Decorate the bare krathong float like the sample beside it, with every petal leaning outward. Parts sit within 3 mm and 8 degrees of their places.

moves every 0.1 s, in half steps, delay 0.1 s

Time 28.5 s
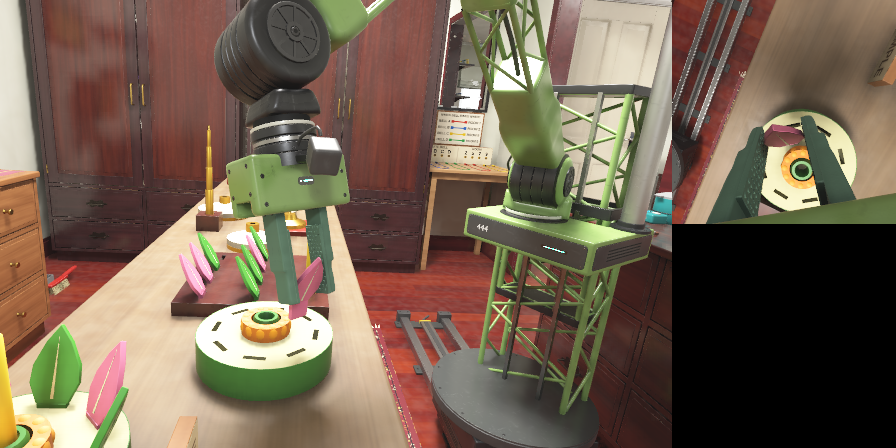C515 R494547345522595477427501431034e546426434

R501530497497500497500
hold
hold
hold
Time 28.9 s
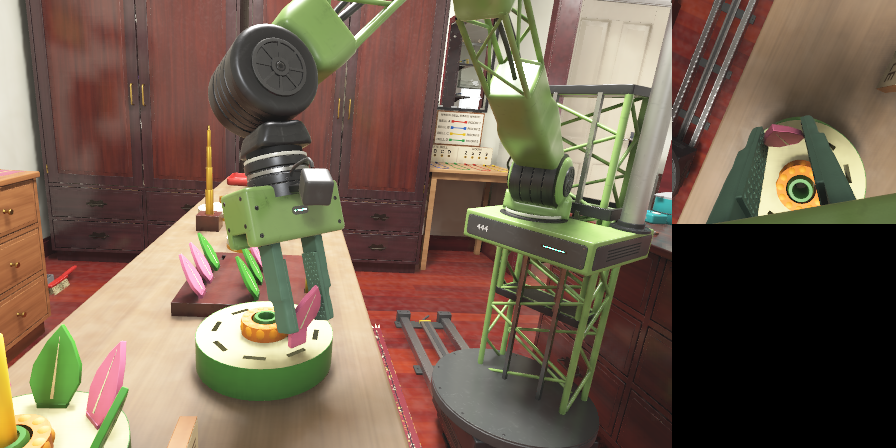C515 R494552344525594475428501431034e543431432

R498506501497502499500
R497512499496504499500
R498516501
R500516500498502501500
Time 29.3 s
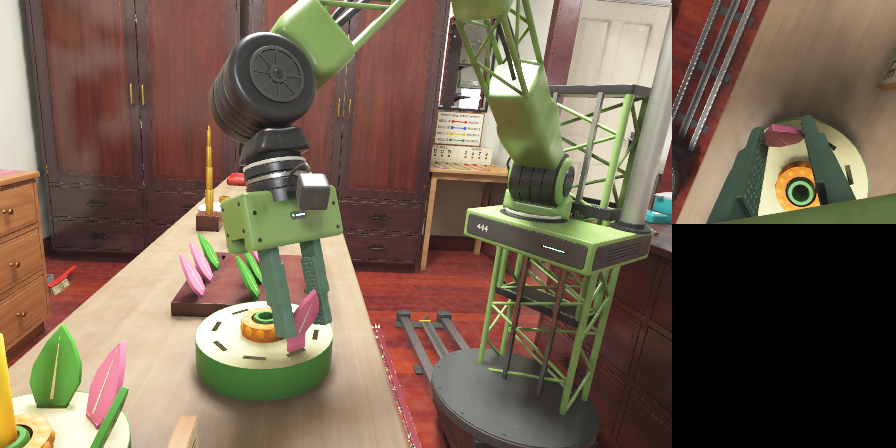C515 R493554344525593473426500432034e543431433

hold
R500504500
hold
hold
R500510500
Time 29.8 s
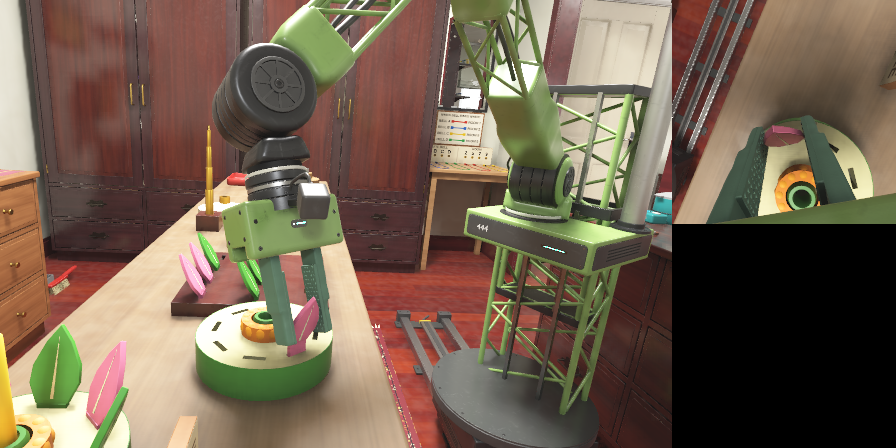C515 R493555344524593472426499433034e542432432

R500516500500500500507
R500514500
R500504500
hold
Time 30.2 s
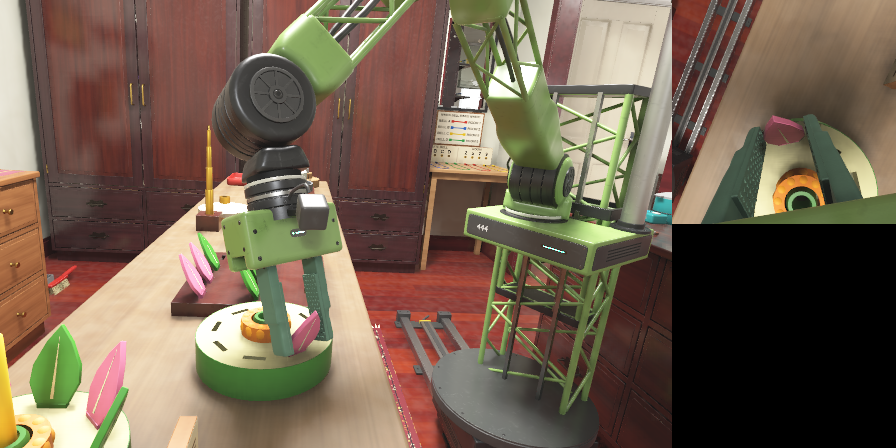C515 R493558344524593472426499433042e542433432

hold
hold
R496484506500498500500
R491468510500494500500
R485460516499486504500
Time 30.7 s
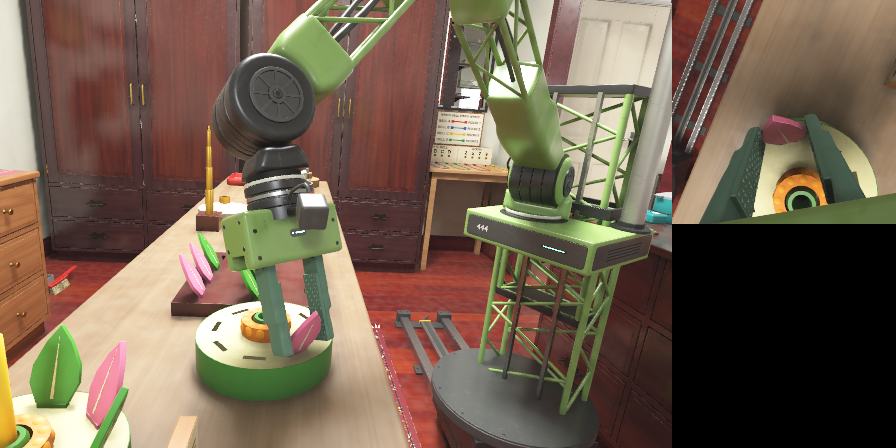C515 R493557344525593472426499432041e542432432

R477462523500478506500
R465466534499472509500
R454472544500468511500
R443478553502466510500
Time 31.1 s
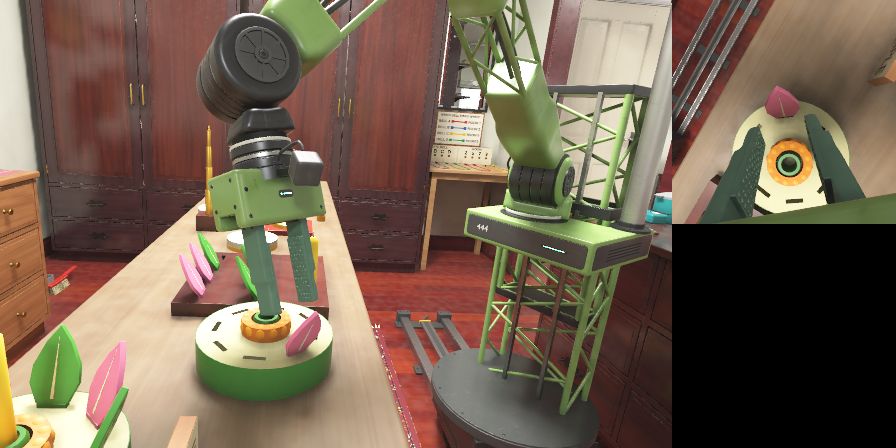C515 R488548349524594476438496422041e541429436

R433482562503468509500
R425490570503470508500
R424492572503470508500
R422500573505470507500
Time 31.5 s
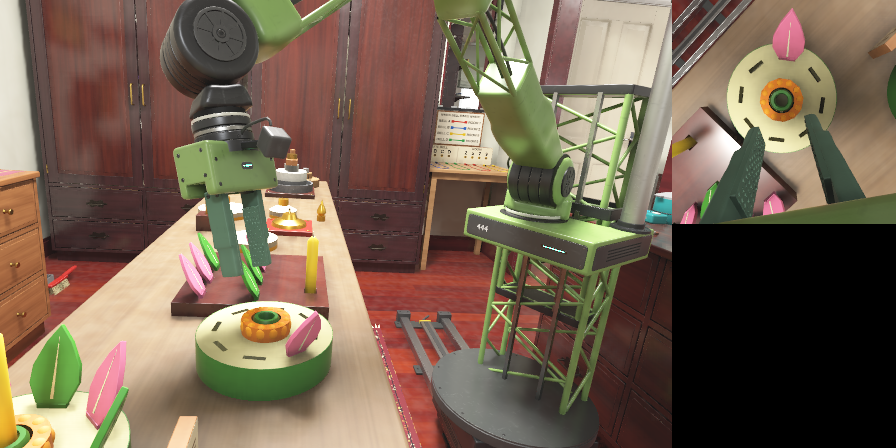C515 R474544362523596482459493409041e534429443

R426506572505468507500
R434514564506468504500
R443520559507468502500
R459530545507466502500
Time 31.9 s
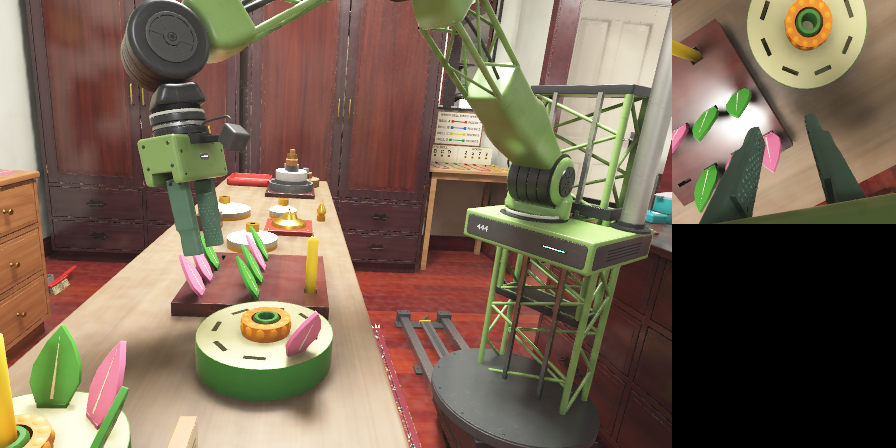C515 R458545378522597491482495402041e525434448

R474534533506468500500
R492536518506476500500
R499538509504486499500
R505526502502494499500
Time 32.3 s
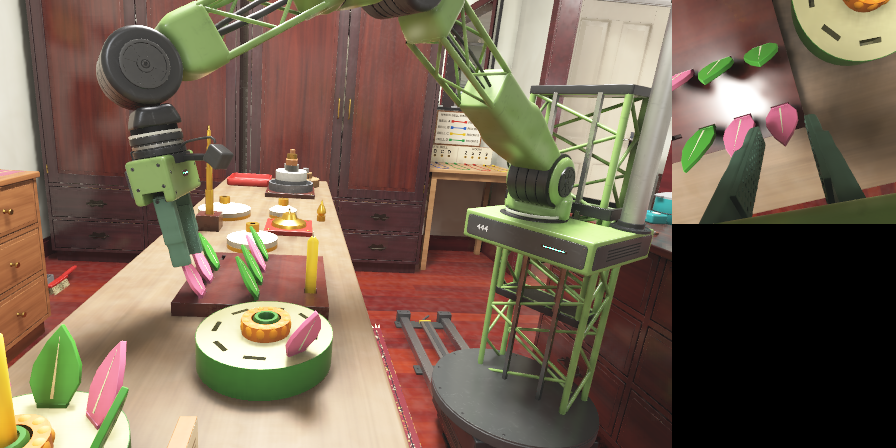C515 R451553385523597500504499400041e520441448

R503518501
R503506501
hold
hold
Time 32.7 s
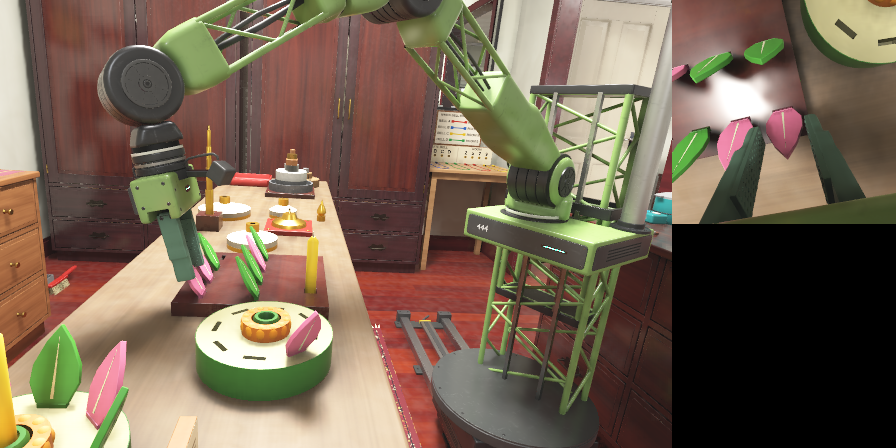C515 R452556386523597502507500400041e519443447

hold
R502510499
R504518499
R501516497
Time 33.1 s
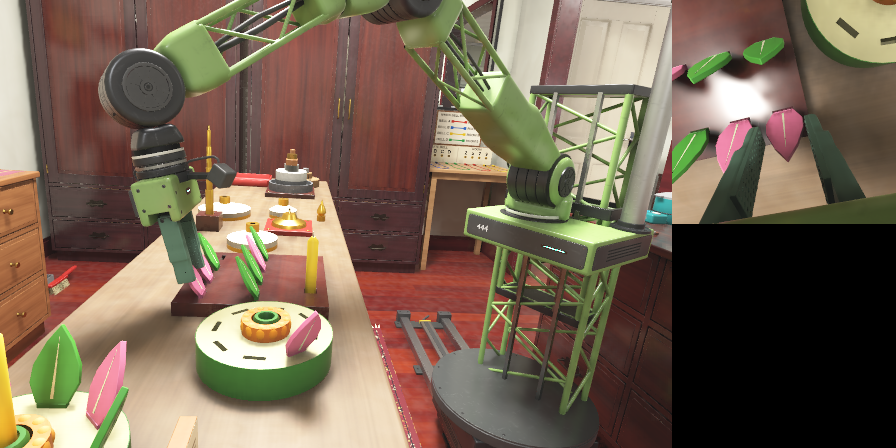C515 R452558386523597502507500400041e519443447

R502508499
hold
hold
R500500500500500500493
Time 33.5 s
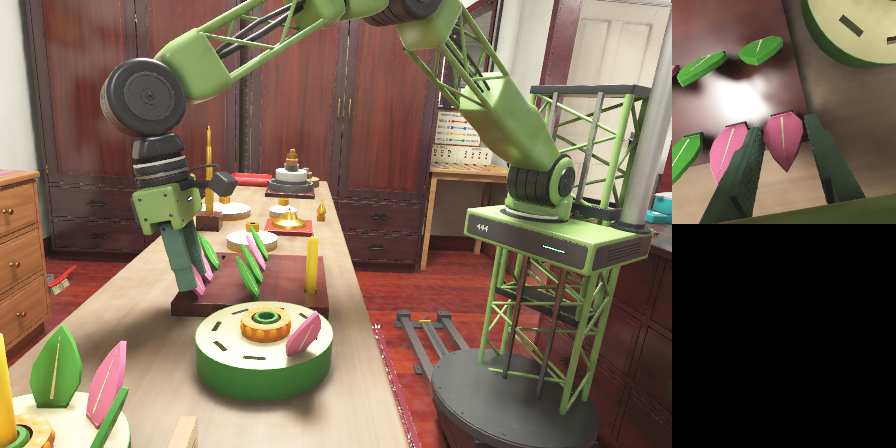C515 R452560386523597502507500400041e519444446

hold
hold
hold
hold
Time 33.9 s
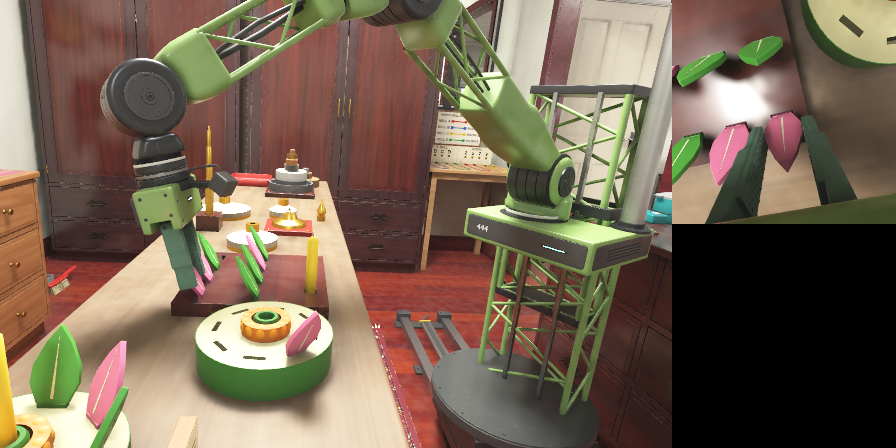C515 R452560386523597502507500400035e519444446

hold
R497476499
R496454499501502502500
R498458501503510503500
R502482499504520505500
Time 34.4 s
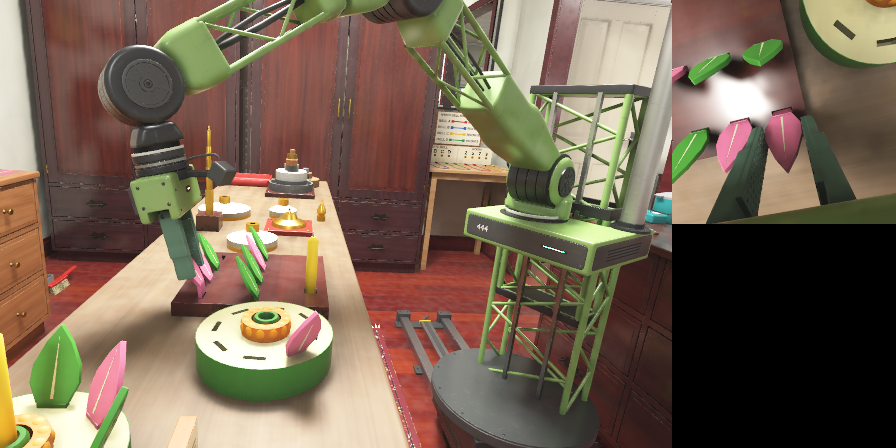C515 R452555385523597502506500400035e520442447

R503492497504530505500
R505484496505536507500
R507484495505536507500
R511486494505536507500
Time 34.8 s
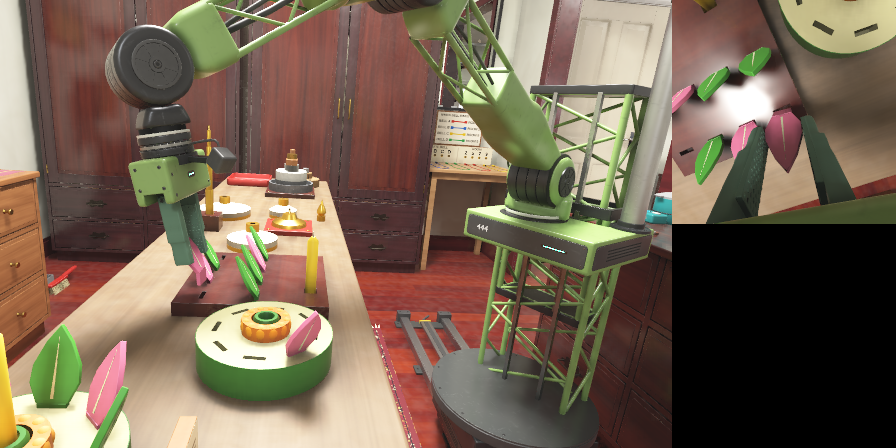C515 R452551385519598501486504401035e522438448

R512486493505538507500
R514484493505538507500
R519484493505536507500
R522488490503536508500
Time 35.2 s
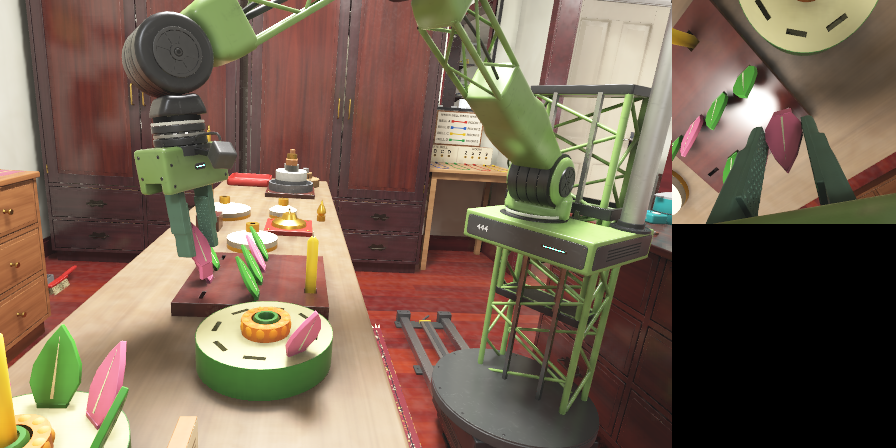C515 R455548384514599499458505409035e527432448

R526488489502536506500
R526486489502538506500
R526490489502538506500
R529490487502536506500
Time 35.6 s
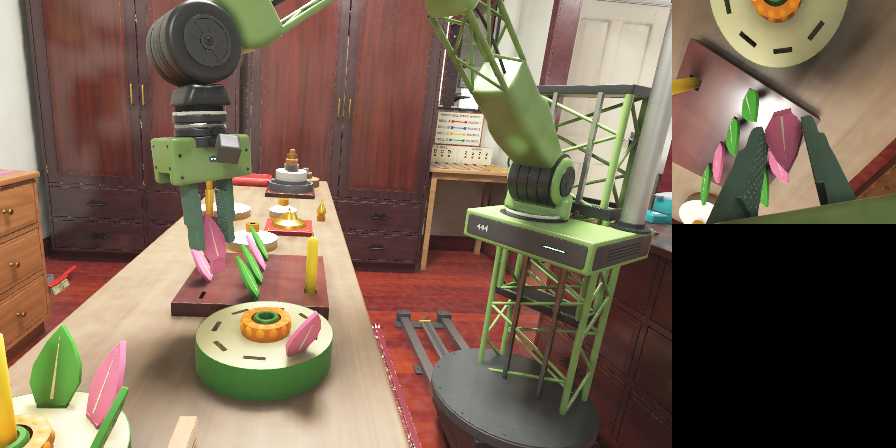C515 R460545381508600498434504425035e532426448

R531490487501536504500
R533492486501538504500
R534494488499538504500
R536492487499538504500
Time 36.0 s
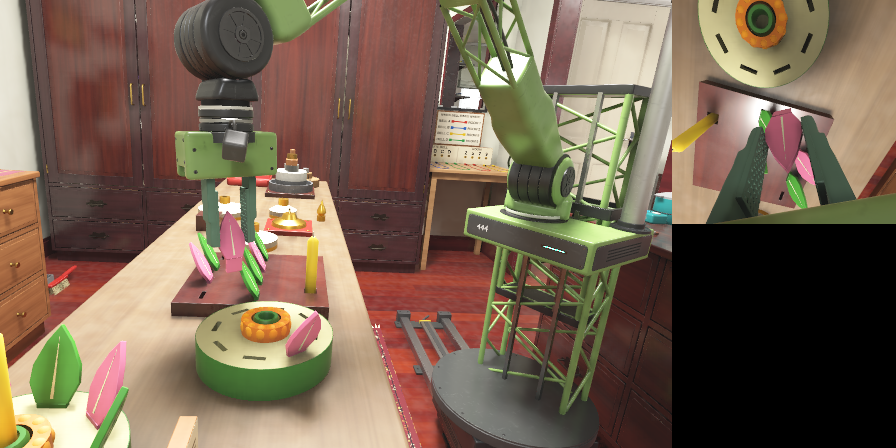C515 R467543379504600498416502446035e538422447

R535492485499538504500
R532496484499536504500
R533496486497536503500
R536498487497538503500
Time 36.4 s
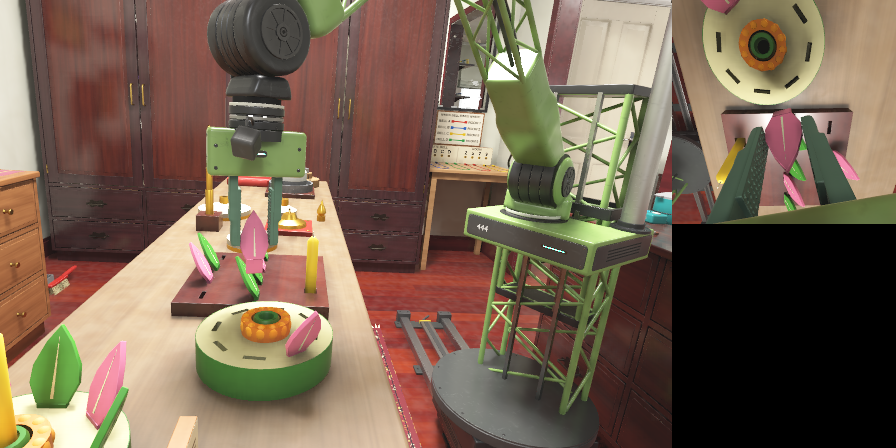C515 R475542376500600496404499472035e545417446

R533500486497538503500
R531500487496538501500
R529500487496538501500
R529502487494538502500
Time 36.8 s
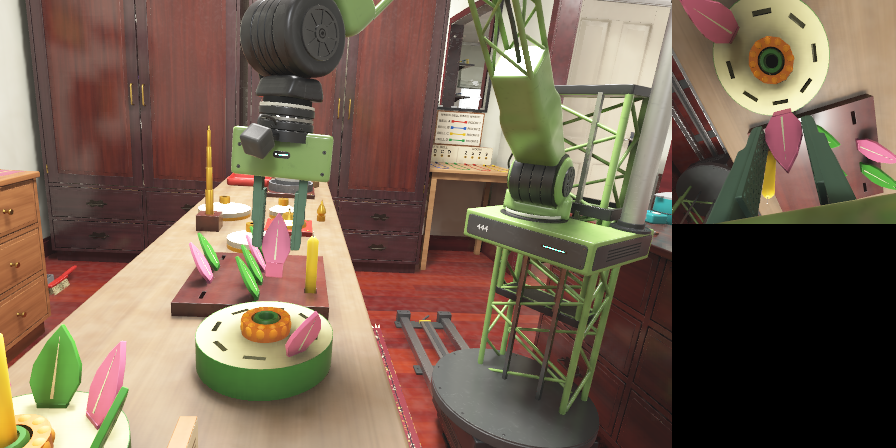C515 R482542373496600494400496501035e550413446

R528504488494536502500
R524508491496536501500
R522508490494538502500
R520508491494538502500
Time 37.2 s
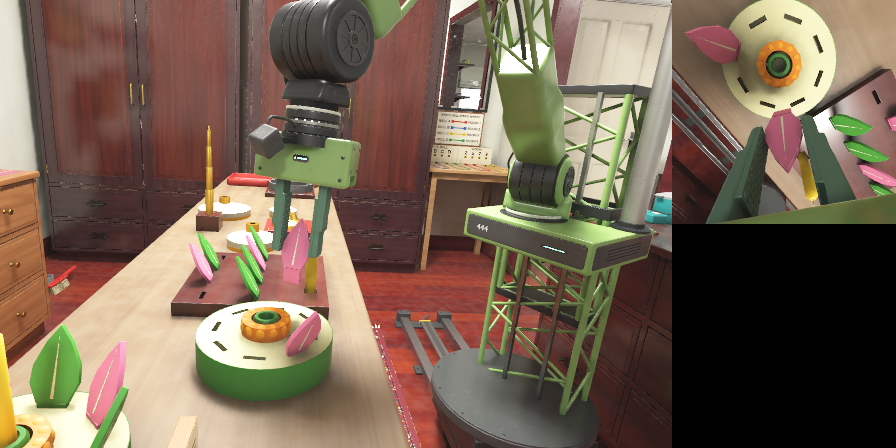C515 R488542370493599492405495530035e555411445

R517508494494536500500
R512512493494536500500
R509514495494538500500
R507514495494536500500
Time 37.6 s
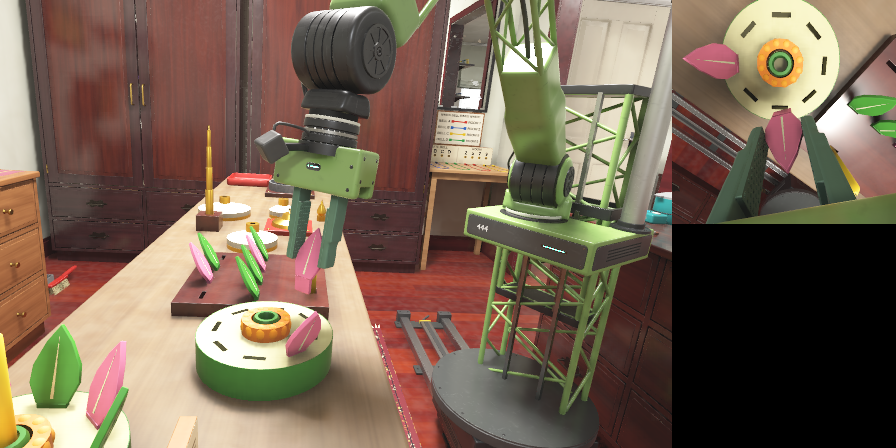C515 R492545369489599490417497555035e557410444

R503520497494528500500
R502524499496520499500
R502522499497512499500
R500516500
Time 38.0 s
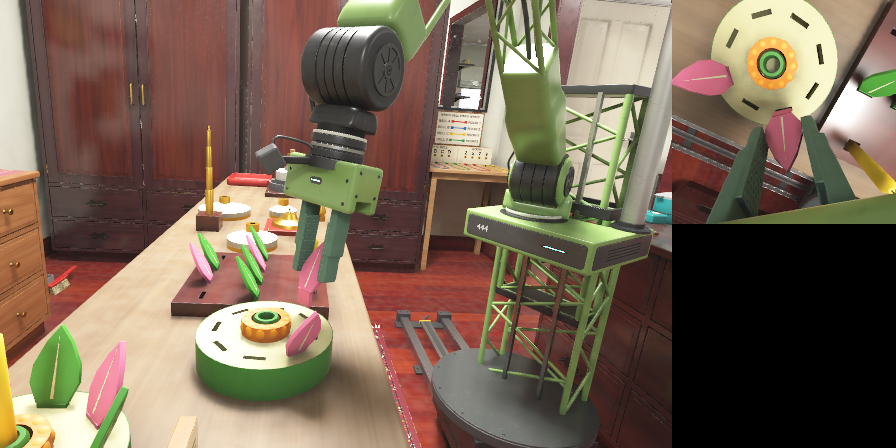C515 R493549368487598489431499573035e557411442

hold
hold
hold
hold
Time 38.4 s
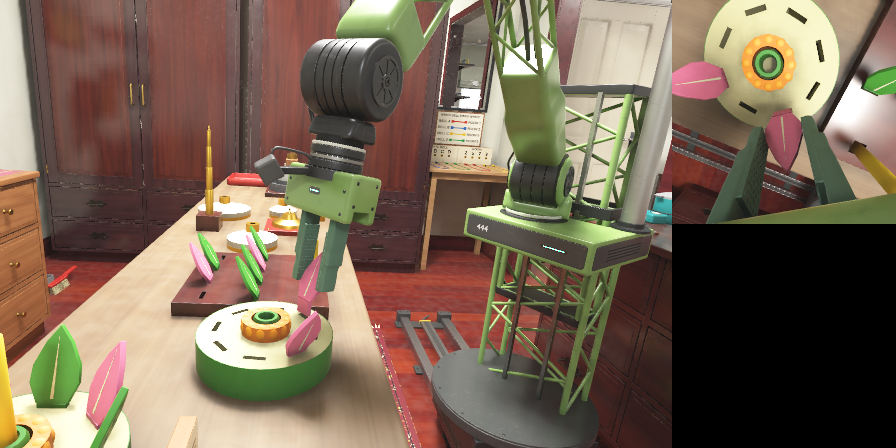C515 R493551368487598488433500574035e556412441

R503506501502500499500
R503510501503502497500
R502514499503502497500
R500514500
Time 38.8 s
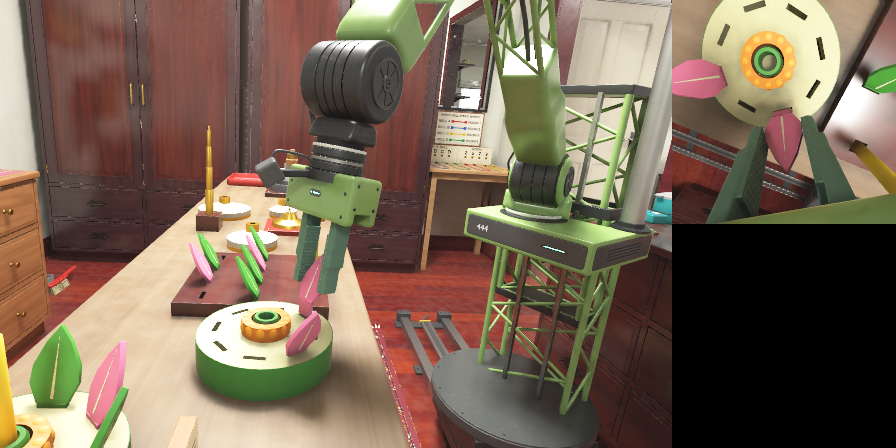C515 R493552368488599490433500574035e556413441

R501508502
hold
R500500500
hold
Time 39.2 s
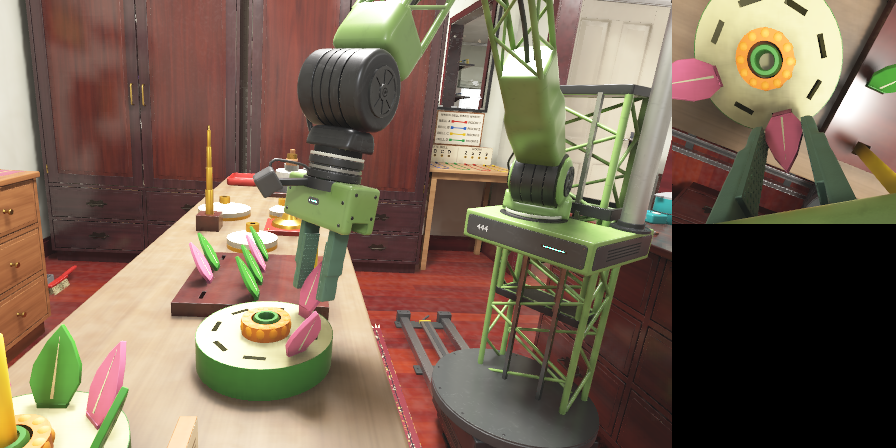C515 R493554368489599490433500575035e555414440

hold
hold
R500510500
R500518500500500500507
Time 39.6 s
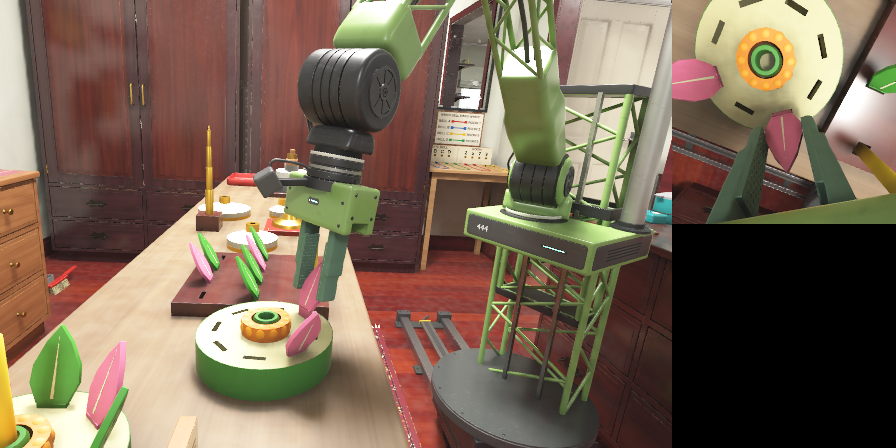C515 R493554368489599490433500575035e555414440

R500514500
R500504500
hold
hold
hold
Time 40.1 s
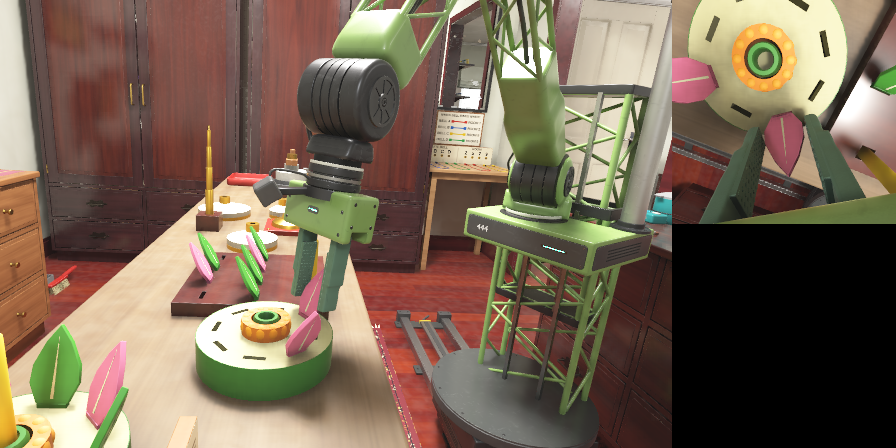C515 R493557368489599490433500575042e555415439

R501480502
R498458507499504503500
R485440518498514505500
R466438529496522508500
